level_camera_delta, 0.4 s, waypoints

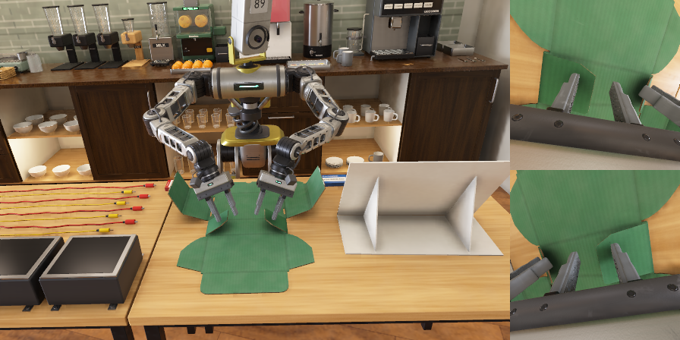R -115 645 969, 35 88 -32, -93 38 1, 46. L 6 645 970, -36 88 -31, -93 -38 1, 46. Base. Camera 702, -2 46 89, 100 4 0

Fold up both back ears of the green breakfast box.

R498528500500500500497 L502529500 B500500500
